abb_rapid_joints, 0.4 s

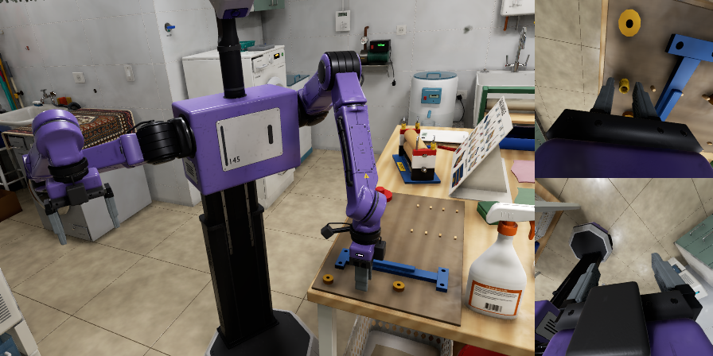R joints 114 118 96 132 -5 -163 90, 259 -460 270, 0 0 -100, 0 -100 0, 94. L joints 127 -14 15 92 4 -39 69, 503 84 35, 0 0 -100, -56 83 0, 34. Torso joints 803. Base. Camera 1044 -433 661, -81 42 -42, 49 87 -9
T_ROB_R: MoveAbsJ [114.4,117.8,95.9,132.4,-5.4,-163.4,90.5], vmax, fine, tool0;
T_ROB_R: g_MoveTo 94.0;
T_ROB_L: MoveAbsJ [127.3,-13.8,14.5,92.4,3.9,-39.1,69.1], vmax, fine, tool0;
T_ROB_L: g_MoveTo 34.0;
Set_torso [803.4];
Set_base [0.0,0.0,0.0];

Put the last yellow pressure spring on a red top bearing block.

T_ROB_L: MoveAbsJ [126.6,-14.0,14.3,92.3,3.8,-38.4,68.9], vmax, fine, tool0;
